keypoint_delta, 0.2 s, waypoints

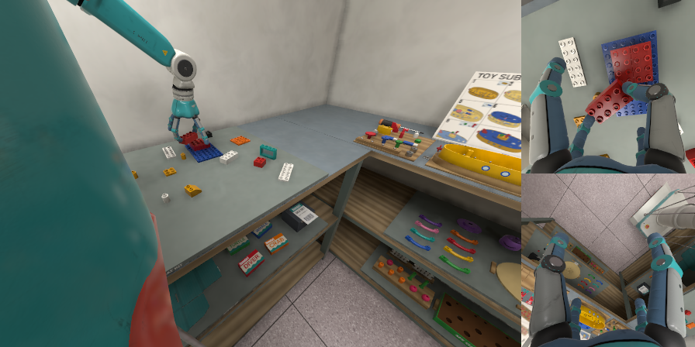R 521 -24 -135, 0 100 0, -61 0 79, 126, tips 0 -73 123, 72 0 123, 0 72 123, -72 0 123. L -258 235 583, -16 98 8, 37 -1 93, 57, tips 0 34 122, 76 0 122, 0 -36 122, -78 0 121. Base. Head 52 34. Camera 327, 0 57 82, 100 0 0

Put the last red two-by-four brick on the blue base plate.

R500500500t500500500i500500500m500500500r500500500 L516501503515500488497500532t500468485i500500500m500544476r500500500 B500500500 E500500
